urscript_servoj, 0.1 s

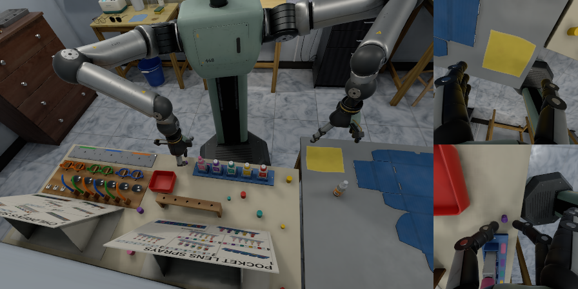R joints 110 41 -126 125 -63 2 -6, 406 -204 800, -5 0 -100, -100 8 5, 24, tips 0 -22 145, 23 100 132, 0 20 147, -23 102 130. L joints 138 68 -141 121 -77 11 -131, 418 392 890, -1 0 -100, 4 -100 0, 126, tips 0 76 145, 23 -74 147, 0 -74 147, -23 -74 147. Torso joints 649. Base. Camera 916 24 1557, -60 -9 -79, 1 99 -12
servoj([1.9124, 0.7177, -2.1992, 2.1865, -1.1064, 0.0321, -0.1054]) # right
rq_move(207) # right
set_thumb([0.000, -0.022, 0.145]) # right
set_index([0.023, 0.100, 0.132]) # right
set_middle([0.000, 0.020, 0.147]) # right
set_ring([-0.023, 0.102, 0.130]) # right
servoj([2.4014, 1.1880, -2.4567, 2.1140, -1.3515, 0.1903, -2.2808]) # left
rq_move(0) # left
set_thumb([0.000, 0.076, 0.145]) # left
set_index([0.023, -0.074, 0.147]) # left
set_middle([0.000, -0.074, 0.147]) # left
set_ring([-0.023, -0.074, 0.147]) # left
set_torso([0.649])
set_base([0.000, 0.000, 0.0000])

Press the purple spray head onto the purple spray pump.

servoj([1.9117, 0.7172, -2.1998, 2.1856, -1.1062, 0.0316, -0.1038]) # right
set_thumb([0.000, -0.021, 0.145]) # right
set_index([0.023, 0.103, 0.128]) # right
set_middle([0.000, 0.019, 0.147]) # right
set_ring([-0.023, 0.103, 0.130]) # right
